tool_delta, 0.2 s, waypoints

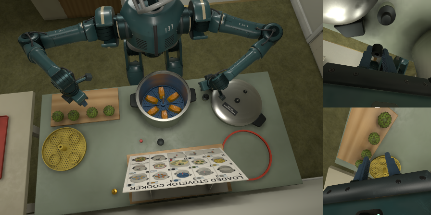R -352 941 368, -1 100 0, 78 1 -63, 38. L 239 1102 531, -16 91 38, -93 0 -37, 25. Base. Camera 1962, 1 94 34, 100 -1 0

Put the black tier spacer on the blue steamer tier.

R500500500 L475515444504499507489 B500500500
